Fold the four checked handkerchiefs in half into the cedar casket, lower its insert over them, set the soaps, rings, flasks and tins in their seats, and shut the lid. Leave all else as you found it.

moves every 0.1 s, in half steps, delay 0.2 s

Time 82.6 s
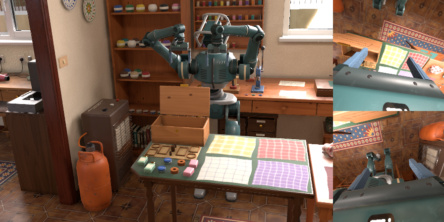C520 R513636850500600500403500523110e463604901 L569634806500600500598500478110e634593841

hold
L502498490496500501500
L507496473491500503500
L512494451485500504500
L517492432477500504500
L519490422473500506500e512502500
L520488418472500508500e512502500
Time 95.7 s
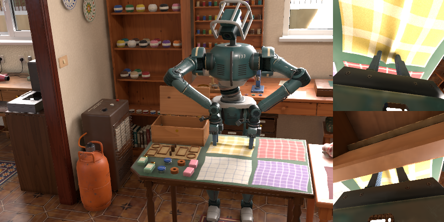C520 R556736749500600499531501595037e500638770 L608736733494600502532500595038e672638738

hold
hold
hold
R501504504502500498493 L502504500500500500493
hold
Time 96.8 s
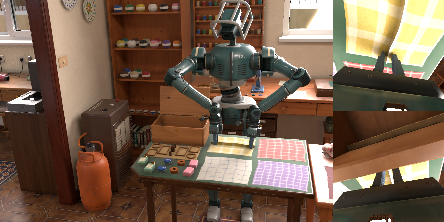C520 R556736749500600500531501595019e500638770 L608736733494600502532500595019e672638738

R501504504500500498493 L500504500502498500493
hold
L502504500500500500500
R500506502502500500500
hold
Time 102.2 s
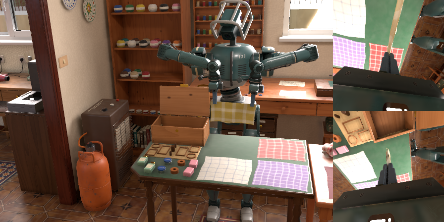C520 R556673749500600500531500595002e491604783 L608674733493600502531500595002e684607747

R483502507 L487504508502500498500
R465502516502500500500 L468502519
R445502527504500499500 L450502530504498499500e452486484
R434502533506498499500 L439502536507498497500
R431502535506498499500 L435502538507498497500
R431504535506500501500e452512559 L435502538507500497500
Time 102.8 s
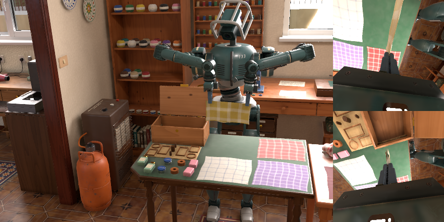C520 R548673754501600502531497595002e486605788 L600674738494600505531497595002e678606744

R429504535508500501500e453514561 L437502538506500499500
R429502535508498499500e457516564 L437502540506498499500
R429502537508498499500 L435504540507498497500
R431502537 L435504540507498497500
R431500537506500501500 L437502538507498497500
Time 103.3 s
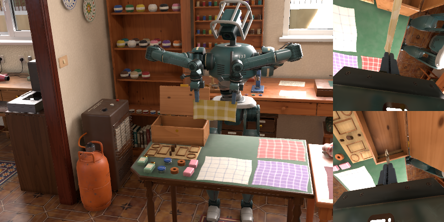C520 R531674763504600508529491595002e473609804 L583674749495599511530491595002e661604740

R429500537508498501500 L437502540507498497500
R429502537508498501500 L435502540507500497500
R427502536508500501500 L435502540507500497500e428502508
R427502536508500501500 L437502540507498497500e429502512
R427500536506498501500 L437502540
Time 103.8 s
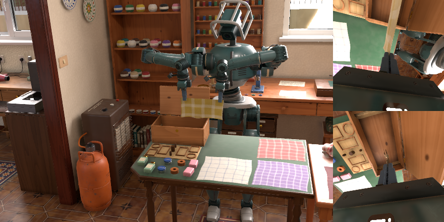C520 R514674773505599514528485595002e464616822 L565674759497599516529485595002e641605740

R429500537506498501500 L437504538505498497500
R429500537508500501500 L437504538507498497500
R427500534508500501500 L435504540507500497500
R429500535506498501500 L437502538507500497500
R438502532506498503500 L446502534
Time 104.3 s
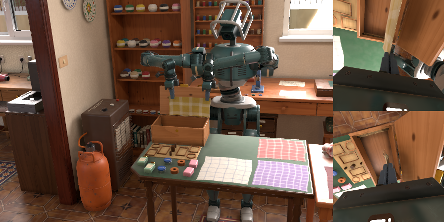C520 R497674783507598520527479594002e461625839 L548674769499598522527480594002e623607744

R449502524506500503500 L459502526504498499500
R469500513 L479504515
hold
hold
L504502499
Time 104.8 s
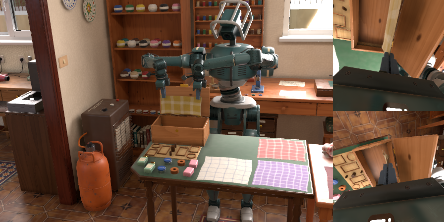C520 R486674790507597523526476593002e462630848 L537674776499597525526476593002e611610749

hold
hold
hold
hold
hold
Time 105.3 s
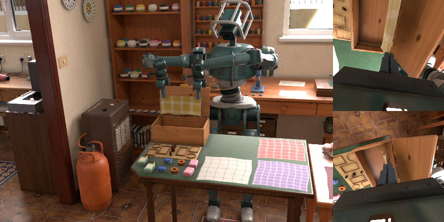C520 R486674790507597523526476593002e462630848 L537674776499597525526476593002e611610749

hold
hold
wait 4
R498514502502500502500 L504516501
R501530508504500501500 L505530505503500496500
R504544513504500501500 L507544509505500497500
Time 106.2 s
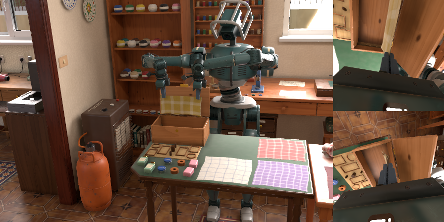C520 R486674790507597523526476593002e462630848 L537674776499597525526476593002e611610749

R505552517506500501500 L506552511505500497500
R507556517506500499500 L506556513507500497500
R507556517506500499500 L506556513507500497500
R505556517 L504554513504500499500
R506552515504502501500 L504550513504500499500
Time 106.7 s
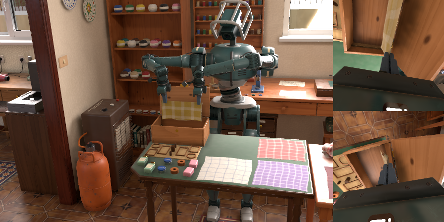C520 R487684793508596527525471592002e462632850 L538685778501596529526472592002e609616748

R506546515504502499500 L504546515504500499500
R504542513504500499500 L504544513504500499500
R502542512 L504542515
R502540512502500500500 L504540513502500498500e493516503
R503538507 L503538507
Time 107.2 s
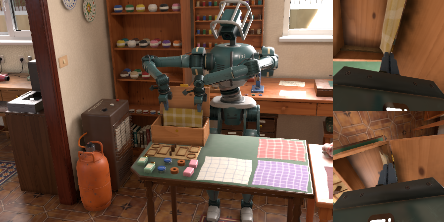C520 R489697797509594532526467591002e462633851 L539697782502594533525467591002e608624747

R500536498 L498536498500500500500
R498536489496500501500 L498536489498500502500
R495532481494500501500 L495534483493500503500
R494532475494500501500 L494532477491500503500
R493532470492500501500 L492530472492500501500
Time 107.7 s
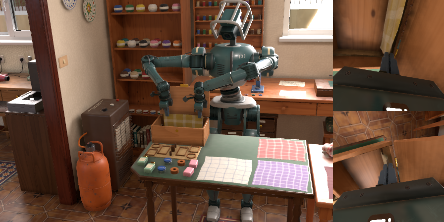C520 R489707798509594532526467591002e462633848 L539707782502594534525467591002e606629748

R493532470491500503500e500498490 L491530468493500503500e498524502
R493530470491500503500e498500475 L491532470493500503500e502534498
R495530471491500503500 L493530470491500503500e502528500
R493530468491500503500 L493530470491500503500
R493526470491500503500 L491526470491500503500
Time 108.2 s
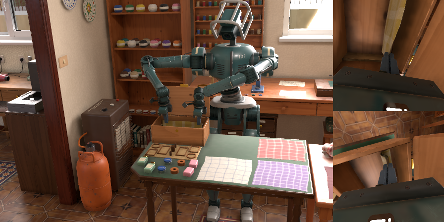C520 R487716791507597525526474593002e461633842 L537716775500596527526474593002e605635749

R491522468492500501500 L489524468491500503500e499518504
R491520466492500501500e501508482 L489520468491500503500e497526504
R493520468491500503500 L491520468491500503500e497522504
R494518473491500503500 L492518472491500503500e497512504
R493512479494500501500 L495514479493500503500e500506502
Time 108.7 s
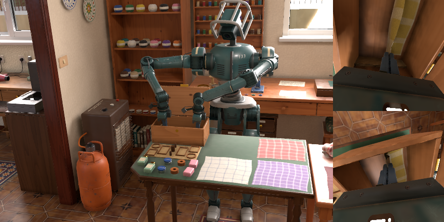C520 R485723782505598518527481595002e461633835 L535723767498598520527481595002e605640750

R496506489496500501500 L498506489496500501500
R499502496 L499502494
hold
hold
hold
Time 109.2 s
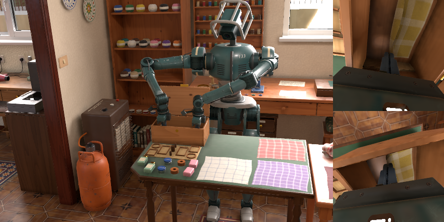C520 R483725778503599513527486595002e461634832 L533725762497599515527486595002e604642750

R499500494498500500514 L499500496498500500514
R498502489 L498502489
R497502491498500500500 L497502491498500502500
R499500496 L499500496
R498500498
R499500496 L499500496
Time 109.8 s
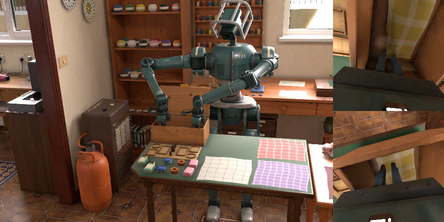C520 R483726776504599512527487595016e461634831 L533726761497599514527488595016e604642751

R499500492498500502500 L497500491498500500500
R498500488496500501500 L496500489496500499500
R496500485496500501500 L496500485496500501500
R496500485496500501500 L496500485496500501500e504508499
R496500485496500501500 L497500483496500501500e504512499
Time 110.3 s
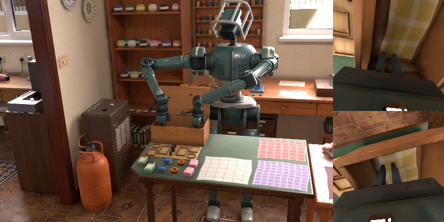C520 R483726775503599510527489596016e461634831 L532726759496599512527489596016e604642751

R496498487496500501500 L496498485496500501500e504510499
R495484491 L498484489
R497468495 L498468498
R498458498 L498460500
R500456500500500500505 L500458500500500500505
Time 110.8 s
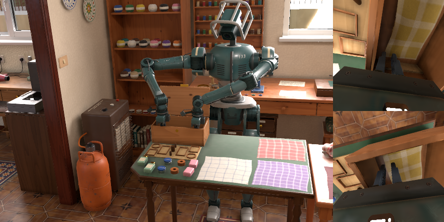C520 R482725771502600507527492596016e461634830 L532724756495599509527493596016e605643750

R502442502 L500442500
R501424504498500502509 L501424504498500500504
R501414506 L501412506
R501414506500500500505 L503412507498500500505
R499416506500500500500 L501416504
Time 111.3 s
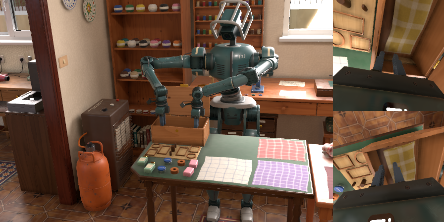C520 R482710771502600506527494596025e461632836 L531710756495600508527494596025e607635748

R499420504 L501422504
R501450504 L501450504500500500500
R500484502
R500500500500500500500
hold
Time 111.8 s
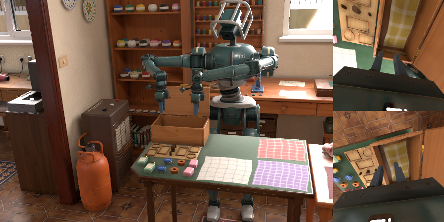C520 R482690773501600505527495596030e461630842 L532690757495600507527495596030e609623747

R500500500
hold
L500500500 B500504500
B500510500
B500518500
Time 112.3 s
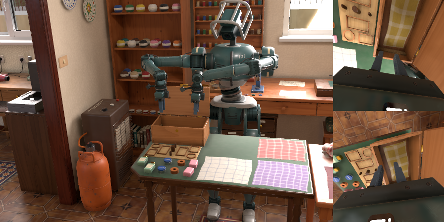C520 R482690773501600505527495596030e461630842 L532690757495600507527495596030e609623747

B500524500
B500529500
B500532500
B500534500
B500534500
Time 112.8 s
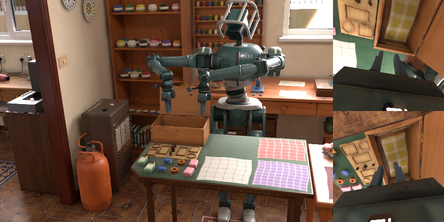C520 R493690770502600505527495596030e471630840 L543690755495600507527495596030e618623745

B500533499
B500529499
B500523500
B500518500
B500511500
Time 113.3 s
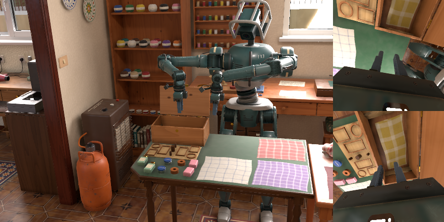C520 R510690767501600505527495596030e488630836 L560690751495600507527495596030e635623741

hold
hold
hold
hold
hold
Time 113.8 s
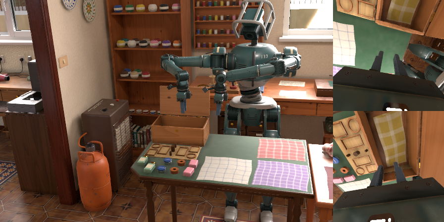C520 R513690766501600505527495596030e493630835 L563690750495600507527495596030e640623740

R524500492 L524500492
R549500484500500500504 L549500484500500500504
R575500474 L577500474
R590500470498498500506 L592500471498500500500
R596500469 L596500469
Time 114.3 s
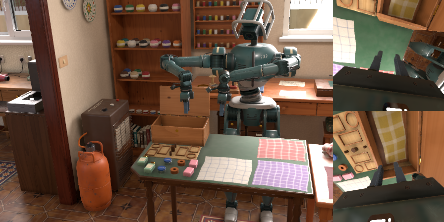C520 R520690763501600505527495596034e493630832 L570690748494600507527495596034e645622737

R597498468e514480415 L598498470498498500505
R594498469498500500500 L596500469
R596498469498500500505 L599500468498500500500
R596500469 L596500469
R597500468498500498500 L596500469498500500504
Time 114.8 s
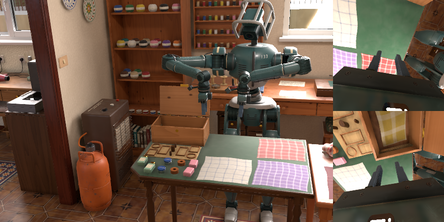C520 R545689755500600503527497596040e495625811 L596690740494600505526497596039e670619729

R596500469 L596500469e594490508
R596500469498498500505 L598500470498498500503
R597498468498498500500e561490415 L598500470
R596498469e566490422 L598500470498500500500
R596498469e571492427 L599500468
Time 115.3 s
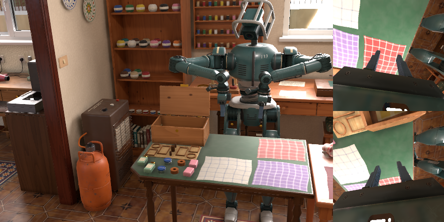C520 R570689746500600502526498597046e506623787 L622689732493600503526499597046e696617730

R596500469498500498504 L599500468498500500504
R594502469 L594502469
R592510471498498500500 L592512471
R585532476498498498500 L585534476
R579556479499500496500 L576556480
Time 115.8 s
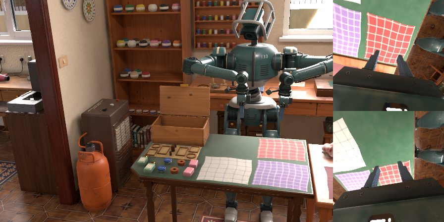C520 R595689737500600501526499597050e525622768 L647690724493600502526500597050e721619739

R574568482499500496500 L570568481e540526529
R572568482499500496500 L568568481e536522528
R561558484 L560558484
R547544488498500498500 L547544488
R526526492 L526524492
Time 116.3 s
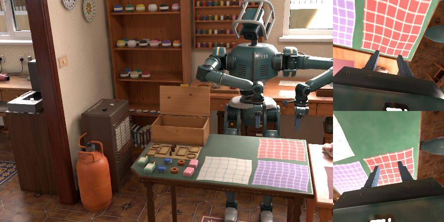C520 R615704731502600500525499597050e545631757 L667705718493600502526500597050e734626748

R509508497498500498500 L509506497
hold
hold
hold
hold
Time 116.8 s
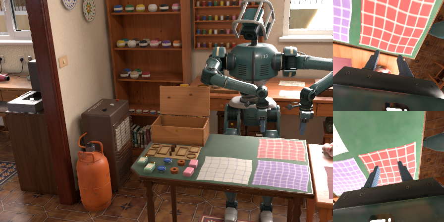C520 R620709730503600499525500597050e551635755 L672709717493600502526500597050e737629750

L498500500
hold
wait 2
R500516500 L500516500
R500536498 L500534500
R500554498 L502552500
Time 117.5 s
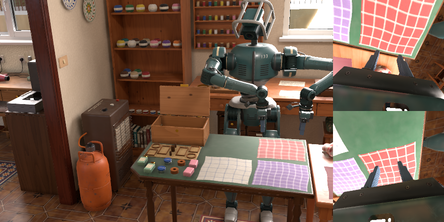C520 R620709730503600499525500597050e551635755 L672710717493600502526500597050e737629750

R500560498 L504560499
R500560500 L504560501
R500558500500502500500 L502556500
R500550500 L500550500
R500546500 L500546500e489510490
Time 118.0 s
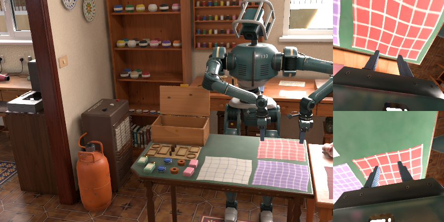C520 R620723729503600499525500597050e553643755 L672724717493600502526499597050e735634748

R502542500 L500542500
R500536500 L500536500
R500524500 L500524500
R500516500 L500516500
R500510500 L500508500
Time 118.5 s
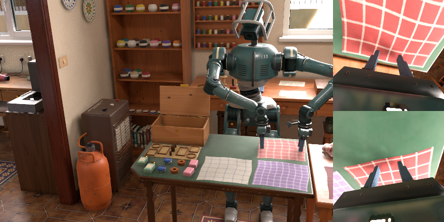C520 R620735729503600499525500597050e555650756 L672735717493600502526499597050e731638745

R500508500 L502506500
L500504500
L500504500500498500500
hold
hold
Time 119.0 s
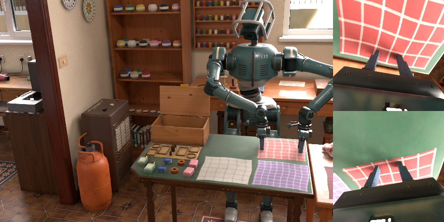C520 R620736729503600499525500597050e556651756 L672736717493600502526500597050e731639745

R500504500500500500494 L502504500500500500493
hold
hold
R502502502502500498500
R502502502502500498493 L500504498500500500494
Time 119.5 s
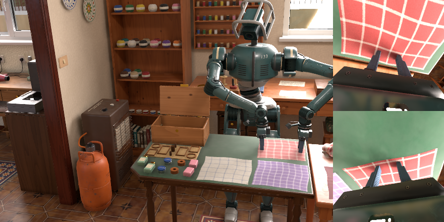C520 R620736729503600498526501597044e556651756 L672736717493600502526500597043e731639745

hold
hold
hold
R500504500502500500494 L500504500500500500493
hold
hold
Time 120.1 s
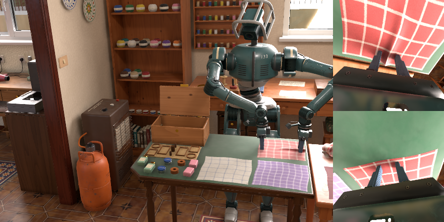C520 R620736729503600499526500597037e555651756 L672736717494600502526500597038e731639745

hold
R500502502500500500493 L500504500500500502493
hold
L502504500
hold
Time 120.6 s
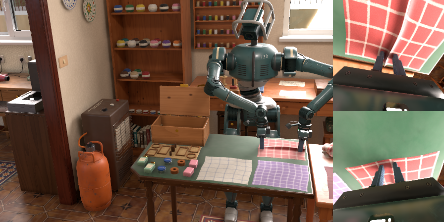C520 R620736729503600498526501597025e556651756 L672736717493600501526500597025e731639745

R500502500502500498493 L502504500500500500494
hold
hold
hold
R502502502500500500494 L500504500500500500493
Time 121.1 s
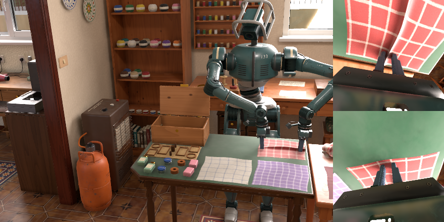C520 R620736729504600499525500597018e555651757 L672736717493600502526500597019e731639745

hold
hold
R500502500
R500502500502500500496 L500504498500500500495
hold
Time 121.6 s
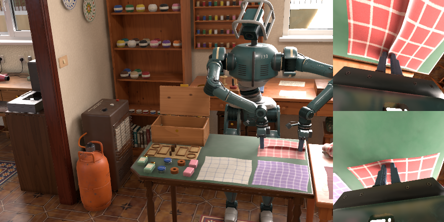C520 R620736729503600499525500597012e555651757 L672736717493600502526500597013e731639745

hold
R500502500500500500497
hold
R502502500500500500508
hold
